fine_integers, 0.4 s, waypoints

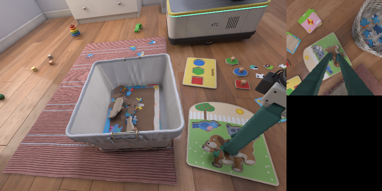R 134 1106 127, -3 -3 -100, 73 68 -4, 24. Camera 388 1301 634, 15 -64 -75, -99 -7 -13
13395,110554,12677,-12526,-28654,524,2409

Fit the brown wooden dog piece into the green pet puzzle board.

13207,110735,7477,-15353,-27095,177,72
